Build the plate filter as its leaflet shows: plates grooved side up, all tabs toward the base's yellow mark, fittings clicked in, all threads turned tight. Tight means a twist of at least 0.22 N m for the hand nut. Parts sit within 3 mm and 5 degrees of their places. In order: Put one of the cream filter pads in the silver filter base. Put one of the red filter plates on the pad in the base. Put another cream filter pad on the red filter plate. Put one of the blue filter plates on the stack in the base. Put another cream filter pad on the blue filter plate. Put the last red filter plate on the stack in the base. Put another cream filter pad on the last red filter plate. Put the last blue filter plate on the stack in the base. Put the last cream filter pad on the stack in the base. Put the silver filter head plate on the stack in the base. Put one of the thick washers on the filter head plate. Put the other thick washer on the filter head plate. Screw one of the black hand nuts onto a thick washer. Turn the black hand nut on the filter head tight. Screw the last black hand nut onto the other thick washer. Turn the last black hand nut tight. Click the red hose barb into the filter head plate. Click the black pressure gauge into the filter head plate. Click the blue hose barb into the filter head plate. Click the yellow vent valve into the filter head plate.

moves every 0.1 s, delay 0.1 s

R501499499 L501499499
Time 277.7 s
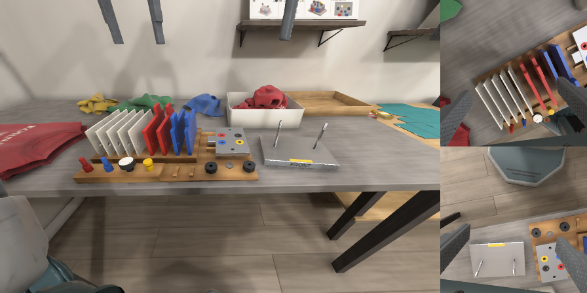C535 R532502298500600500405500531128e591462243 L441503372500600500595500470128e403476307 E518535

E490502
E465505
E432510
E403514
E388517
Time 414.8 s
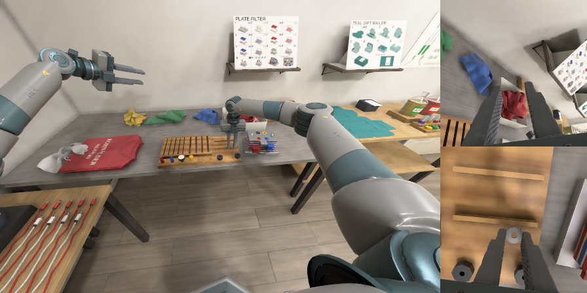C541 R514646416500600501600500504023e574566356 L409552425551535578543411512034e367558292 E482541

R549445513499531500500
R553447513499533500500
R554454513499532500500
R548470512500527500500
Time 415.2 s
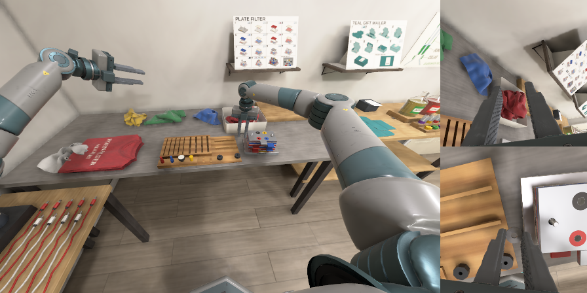C541 R530629421500600500595500470023e583557355 L409552425551535578543411512034e367558292 E482541

R538486509500520500500
R524499505500512500500
R512505502500506499500
R504505500
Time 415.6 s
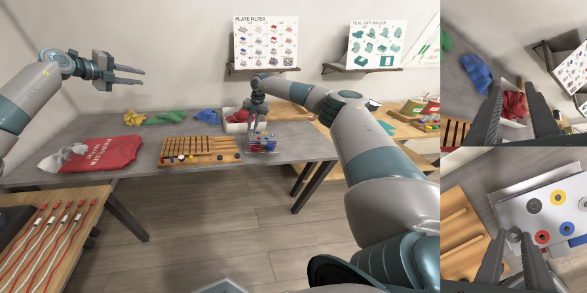C541 R542625424499600500587501450023e589554353 L409552425551535578543411512034e367558292 E482541

hold
hold
hold
R499500497
R498501496
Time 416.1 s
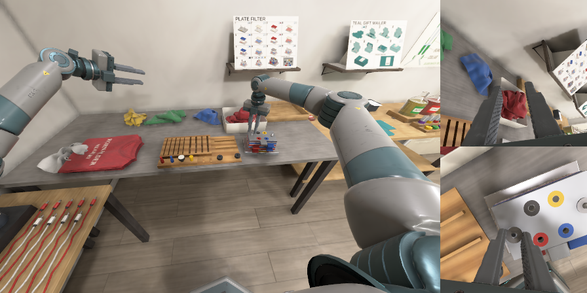C541 R542626424500600500586500449023e589555352 L409552425551535578543411512034e367558292 E482541

R498503496
R499504497
R499506498
R500508498
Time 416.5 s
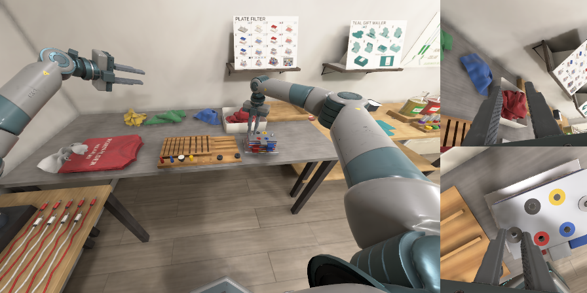C541 R542627424500600500586500449023e590555352 L409552425551535578543411512034e367558292 E482541

R500509498
R500510499e495503502
R500509499
R500507499
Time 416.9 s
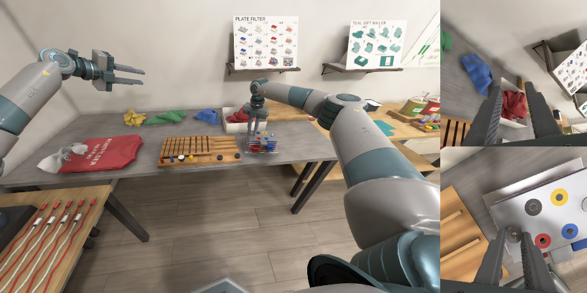C541 R542630423500600500586500449023e590557352 L409552425551535578543411512034e367558292 E482541

hold
hold
hold
hold
hold
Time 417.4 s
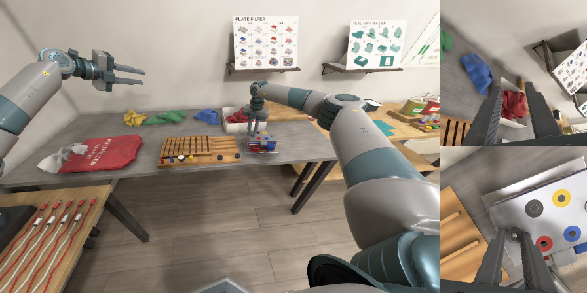C541 R542632424500600500586500449023e590557353 L409552425551535578543411512034e367558292 E482541

R499500498
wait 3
R499500499500501501513
hold
hold
R500500498500500500500
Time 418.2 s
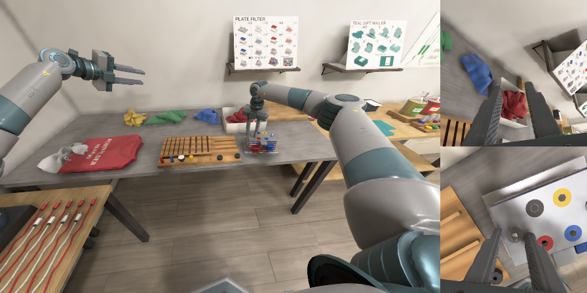C541 R542632424500600500586500449036e590557353 L409552425551535578543411512034e367558292 E482541

R500499498
R500494498
R498488497500498500508
R493482490501491500500
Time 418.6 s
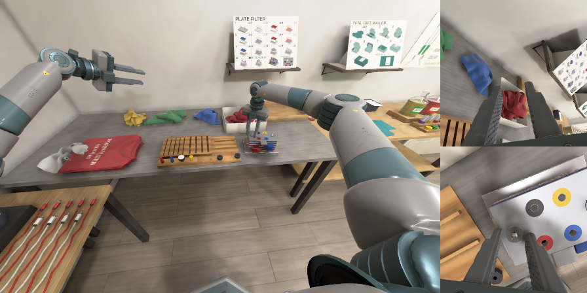C541 R542632423500600500586500449038e590557352 L409553425551535578543411512034e367558292 E482541

R485481482501483500500
R474488469500471500500
R466498460500461500500
R462510456499454500500
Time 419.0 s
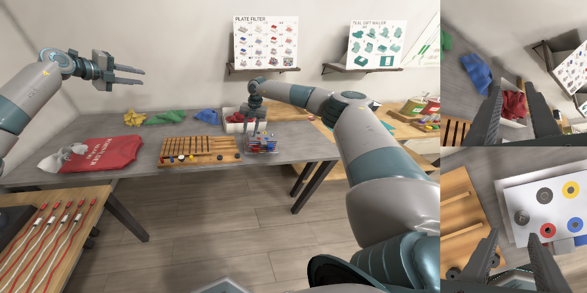C541 R536627417500600501595500468043e592555352 L409552425551535578543411512034e367558292 E482541

R463520457499451500500
R468531463499451500500
R474539469500454500500
R481537477500463501500
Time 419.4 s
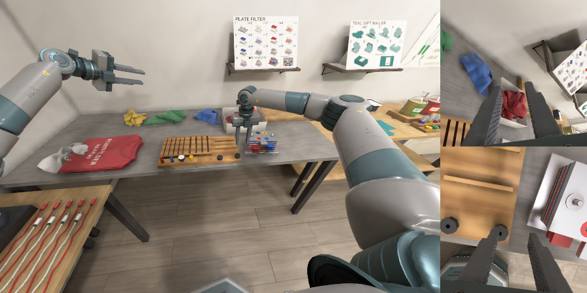C541 R525634405500600500598499522043e592557352 L409552425551535578543411512034e367558292 E482541

R487528484500473501500
R493516491499485501500
hold
R499502498500498500500
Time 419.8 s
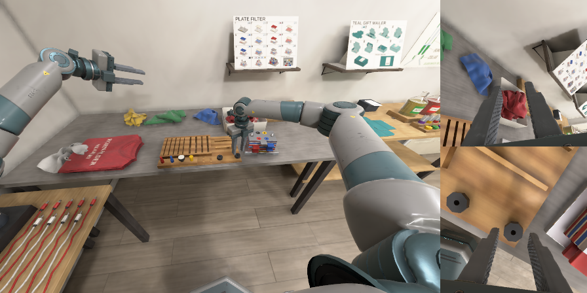C541 R521643400500600500587500549043e591562352 L409552425551535578543411512034e367558292 E482541

hold
hold
hold
R500505499
R501512499
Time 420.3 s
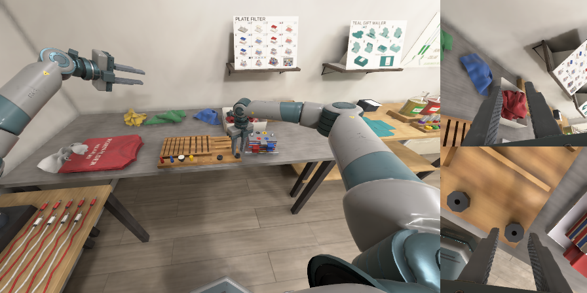C541 R521644399500600500586500550043e591563352 L409552425551535578543411512034e367558292 E482541

R501519499e494507502
R501520500
R500517500
R500511499500500500494
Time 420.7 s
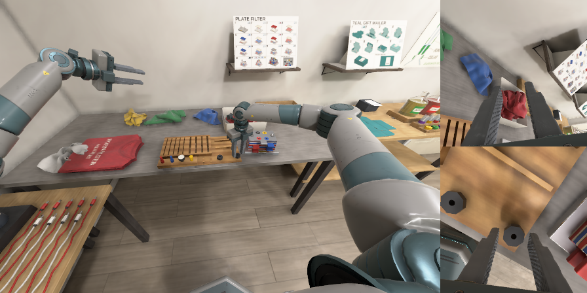C541 R521649400500600500587500550043e590564352 L409552425551535578543411512034e367558292 E482541

R500506499
hold
hold
hold
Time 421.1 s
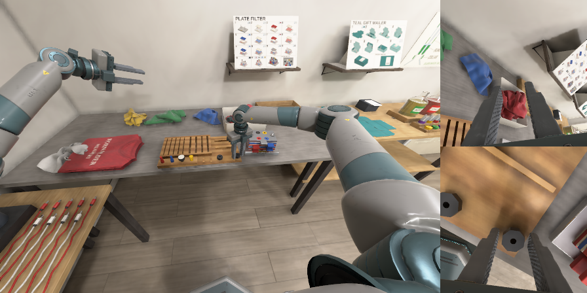C541 R521652400500600500587500550038e590566352 L409552425551535578543411512034e367558292 E482541

hold
R500499498500500500482
hold
hold
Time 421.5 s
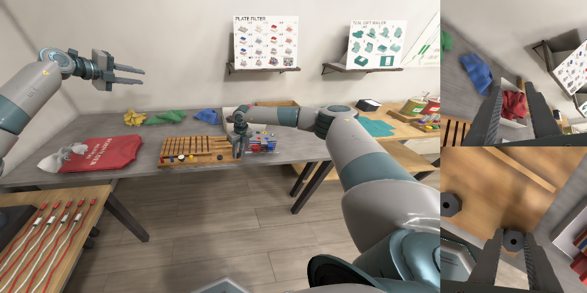C541 R521652400500600500586500550030e590566352 L409552425551535578543411512034e367558292 E482541

hold
R500498499
R500496499
R500493500500499500500
R502487502500492500500
R504482505500483500500
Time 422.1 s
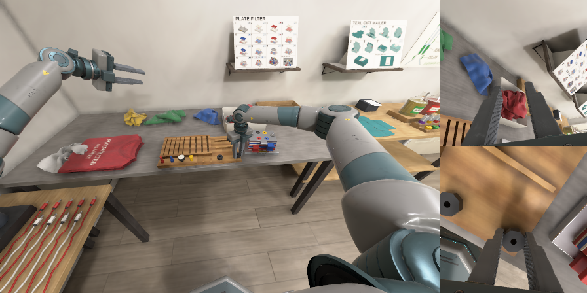C541 R521651400500600500586500551030e590565352 L409552425551535578543411512034e367558292 E482541

R508478509501471500500
R511475512501460500500
R512474515500453500500
R513473516500450500500
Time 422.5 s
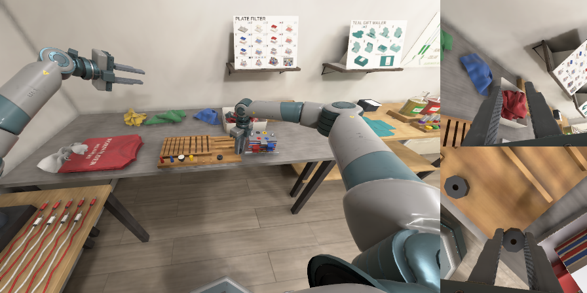C541 R523644403500600500565500576030e591563352 L409552425551535578543411512034e367558292 E482541

R513473517500448500500
R514473517501448500500
R514474516500447499500
R514474516500448499500
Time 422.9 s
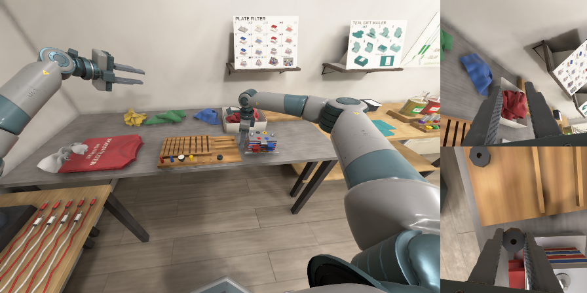C541 R528636409499600500512500599030e591559352 L409552425551535578543411512034e367558292 E482541

R514475517500447499500
R515476518501447500500e493489503
R516479519501447500500
R517480521501448500500
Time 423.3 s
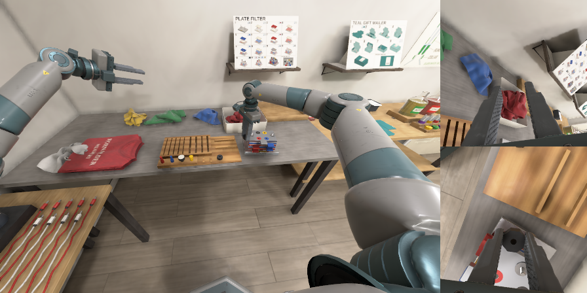C541 R532628415500600500455500589030e591556352 L409552425551535578543411512034e367558292 E482541

R517482522500448500500
R517482522500448499500
R517483521500448499500
R516485520501451499500
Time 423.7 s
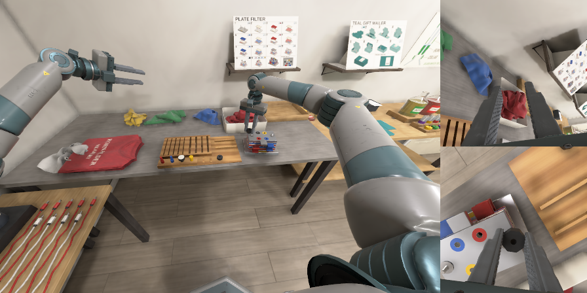C541 R538623422500600499413500549030e589554353 L409553425551535578543411512034e367558292 E482541

R514492516501459500500
R510499511501470500500
R506505506501482500500
R502507502
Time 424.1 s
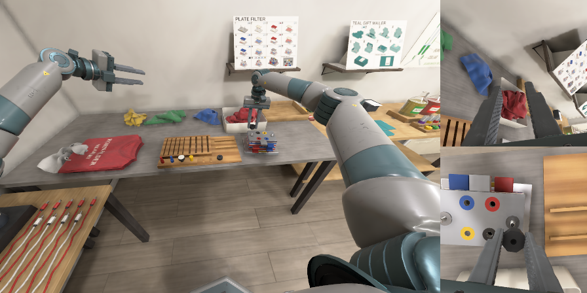C541 R542621428500600500400500507030e586553354 L409553425551535578543411512034e367558292 E482541

R500505500
R500503499
hold
hold
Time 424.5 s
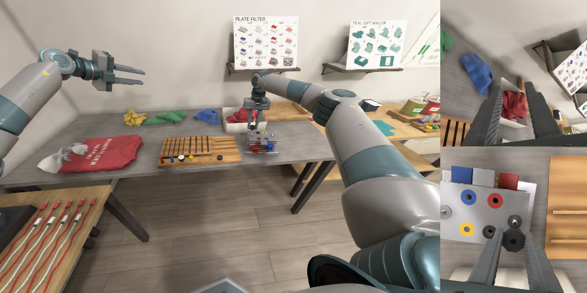C541 R542623428500600500400500503030e585554354 L409553425551535578543411512034e367558292 E482541

hold
hold
R500500494
R499501490
R499502487
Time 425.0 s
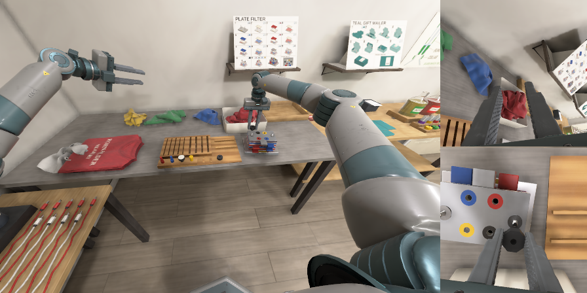C541 R543623428500600500400500503030e586554354 L409553425551535578543411512034e367558292 E482541

R499502487
R500503490499500500500
R500504494
R499507497
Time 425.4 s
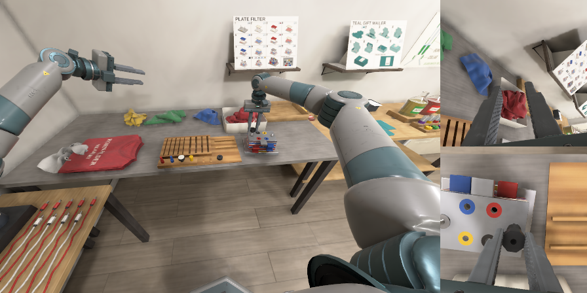C541 R542624425500600500400500503030e589555353 L409552425551535578543411512034e367558292 E482541

R499509498
R499509499
R500507499501503500500
R500504499501523500500
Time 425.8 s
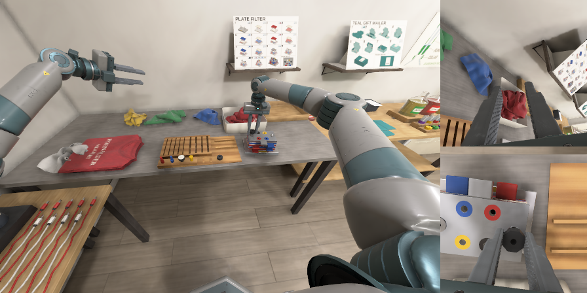C541 R542628424500600499400500503030e589556353 L409553425551535578543411512034e367558292 E482541

R500502498500545500500
R500500498500563500500e495499502 Le504501504
R500500498500570500500
R500500498500572500500
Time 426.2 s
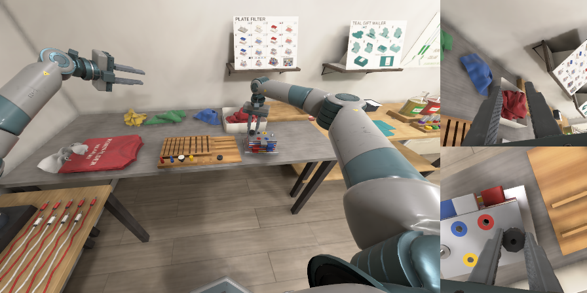C541 R542628425500600500413500549030e589557353 L409553425551535578543411512034e367558292 E482541

R500500498500573500500
R500500498500574500500
R500500498500574500500
R500500498500574500500
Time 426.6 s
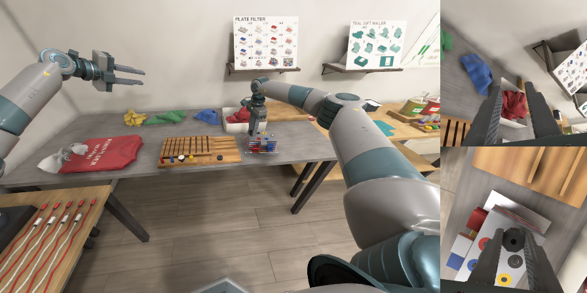C541 R542629424500600500477500597030e589556353 L409553425551535578543411512034e367559292 E482541

R500500498500574500500
R500500498500574500500e496499502 Le503501503
R500500498500574500500
R500500498500574500500
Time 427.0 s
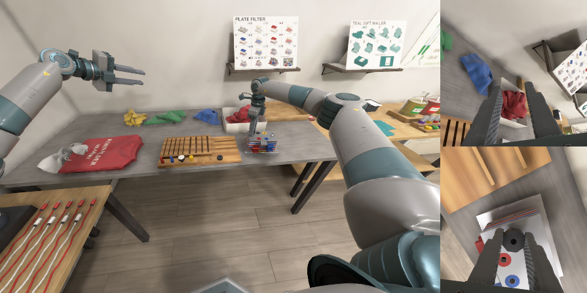C541 R542628425500600500556500583030e589556353 L409553425551535578543411512034e367558292 E482541

R500500498500573500500
R500500498500573500500
R500500498500574500500
R500500498500574500500
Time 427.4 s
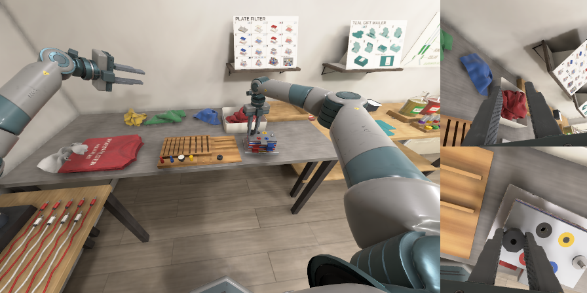C541 R542628425500600500599500515030e589555353 L409552425551535578543411512034e367558292 E482541

R500500498500574500500e495498501
R500500498500574500500
R500500498500574500500
R500500498500574500500
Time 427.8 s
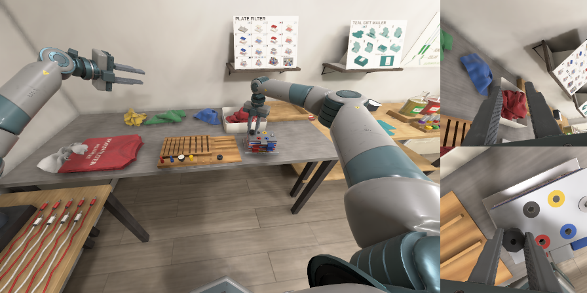C541 R542628425500600500578500437030e589554353 L409552425551535578543411512034e367558292 E482541

R500500498500573500500
R500500498500573500500
R500500498500573500500
R500500498500574500500
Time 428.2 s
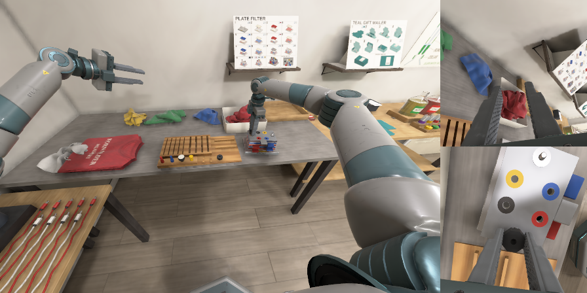C541 R542628425500600500506500400030e589554353 L409552425551535578543411512034e367558292 E482541

R500500498500570500500
R500500498500551500500
hold
R500500498500511500500
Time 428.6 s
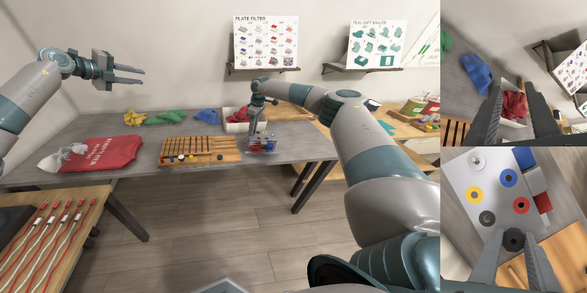C541 R542628425500600500440500420030e589554353 L409552425551535578543411512034e367558292 E482541

hold
hold
hold
R500500498500500500511
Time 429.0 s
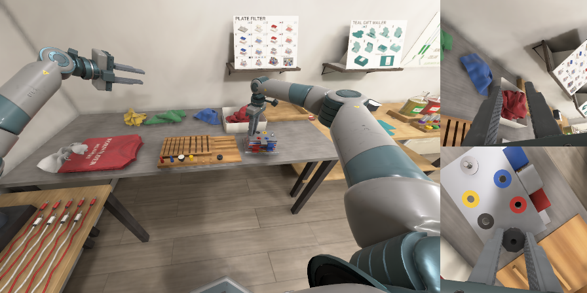C541 R542628425500600500435500424030e589554353 L409552425551535578543411512034e367558292 E482541

hold
hold
hold
R499498499500487500500
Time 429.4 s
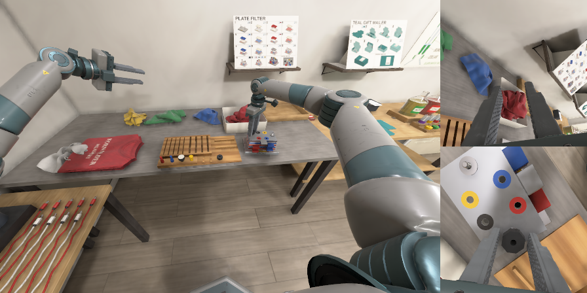C541 R542628424500600500435500424041e589554353 L409552425551535578543411512034e367558292 E482541

R499497499500464500500
R499498499500443500500e494500502
R500498499500431500500
R500498499501427500500
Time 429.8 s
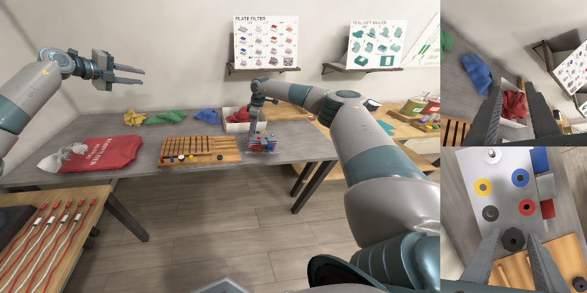C541 R542628424500600500470500404041e589554353 L409552425551535578543411512034e367558292 E482541

R500499498501426500500
R500499498501425500500
R500499498500425500500
R500499499500425500500
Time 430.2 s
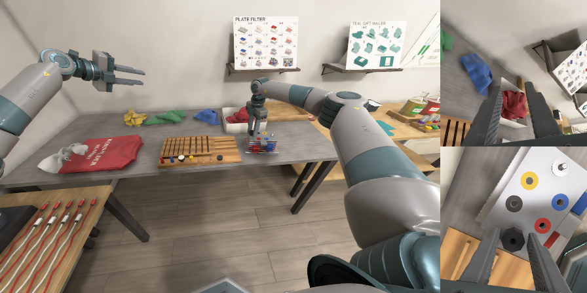C541 R542629424500600500551500414041e589555352 L409553425551535578543411512034e367558292 E482541

R500499499500425500500
R499498499500425500500
R499498499501425500500
R499498499501425500500
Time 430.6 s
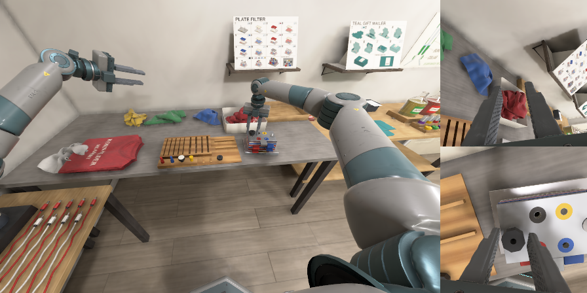C541 R542629424500600500598500481041e589556352 L409553425551535578543411512034e367558292 E482541

R500499498501424500500e495500502 Le504501504
R500499498500424500500
R500499498500425500500
R500498499500425500500
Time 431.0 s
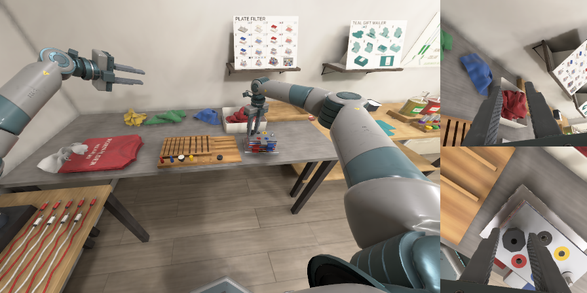C541 R542628424500600500579500561041e589555352 L409552425551535578543411512034e367558292 E482541

R500498499500425500500
R500499499500425500500
R500499499500425500500
R500499498500425500500
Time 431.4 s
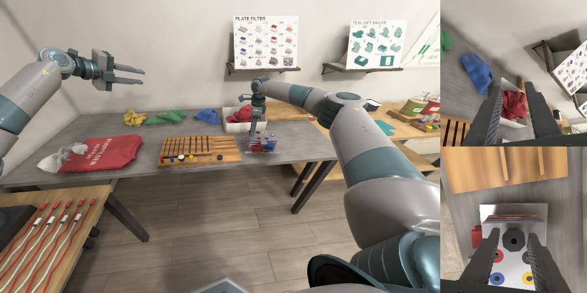C541 R542628424500600500507500600041e589556353 L409552425551535578543411512034e367558292 E482541

R500498498501425500500
R500498498501425500500
R500499499500425500500e495500502
R499499499500425500500
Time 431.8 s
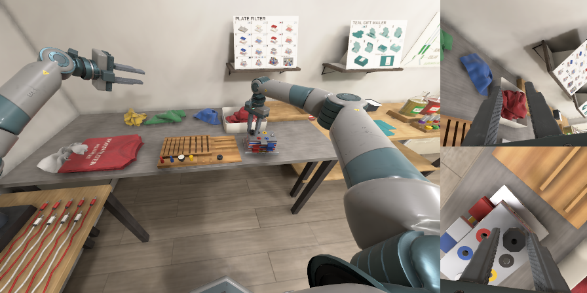C541 R542628424500600500430500572041e590556352 L409552425551535578543411512034e367558292 E482541

R499499499500425500500
R499499498500437500500
R500499498500460499500
R500499498500481499478
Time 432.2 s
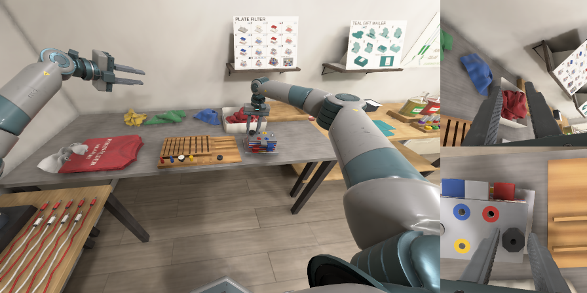C541 R542629424500600499400500501041e589557353 L409553425551535578543411512034e367558292 E482541

hold
R500498499
hold
R500498499500513500500
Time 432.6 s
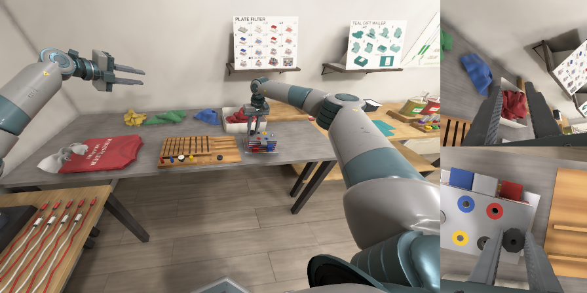C541 R542629424500600499400500491030e589557353 L409553425551535578543411512034e367558292 E482541

R500498499500535500500
R500498499500556500500
R500498499500568500500
R500498499500573500500
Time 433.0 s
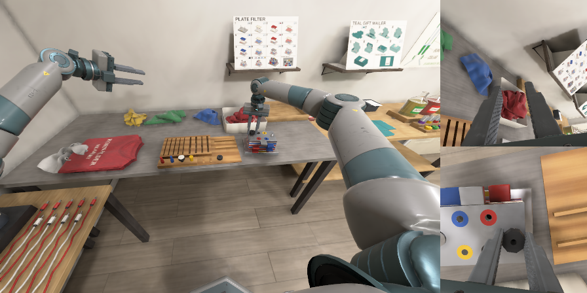C541 R542629424500600499405500530030e589557353 L409553425551535578543411512034e367558292 E482541

R500498499500574500500e496498502
R500498499500575500500
R500498499500575500500
R500498499500575500500
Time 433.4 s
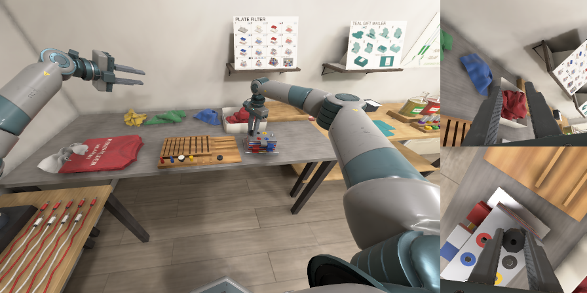C541 R542629424500600499458500591030e589557353 L409553425551535578543411512034e367558292 E482541

R500498498500575500500
R500498498500575500500
R500498498500575500500
R500498498500575500500e495498502 Le503501503
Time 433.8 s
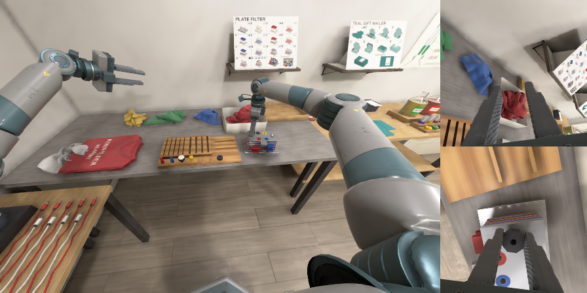C541 R542629424500600500540500592030e589557352 L409553425551535578543411512034e367558292 E482541

R500498498500575500500
R500498498500575500500
R500498498500575500500
R500498498500574500500
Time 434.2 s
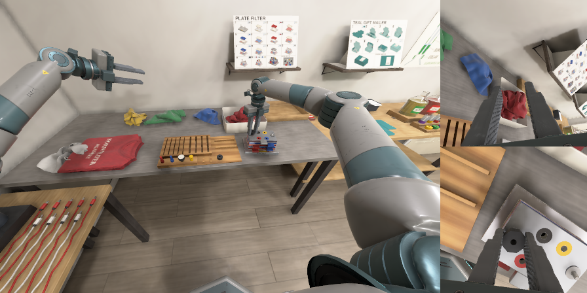C541 R542628425500600500595500531030e589555352 L409552425551535578543411512034e367557292 E482541

R500498497500574500500
R500498497500575500500
R500498497500575500500
R500498497500575500500e494498502
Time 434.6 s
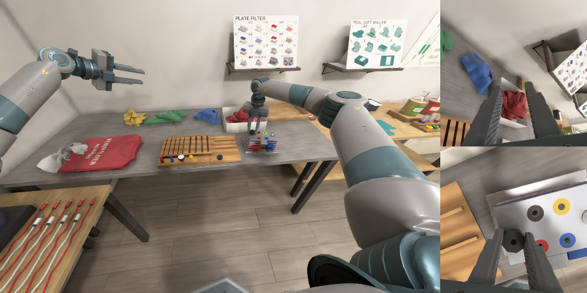C541 R542628424500600500587500450030e589555352 L409552425551535578543411512034e367557292 E482541

R499498498500575500500
R499498498500575500500
R499498498500575501500
R499498498500575501500
